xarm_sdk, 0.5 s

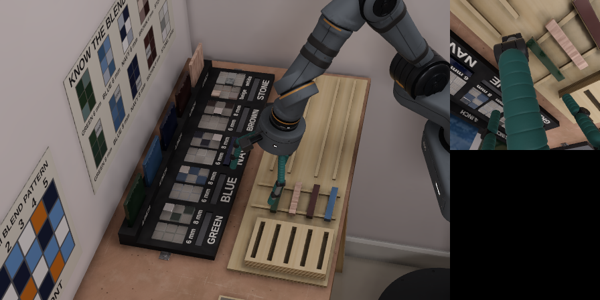R 529 -13 70, 25 -9 -96, -92 28 -27, 128. Base. Camera 562 1156 1309, 3 -71 -70, -100 2 -6
arm.set_servo_cartesian([528.9, -13.4, 69.8, -164.5, -0.7, -106.8])
arm.set_gripper_position(849)
base.move(0.0, 0.0, 0.0)

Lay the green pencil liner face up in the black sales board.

arm.set_servo_cartesian([525.2, -8.5, 61.2, -165.2, -0.3, -106.8])
base.move(0.0, 0.2, 0.0)
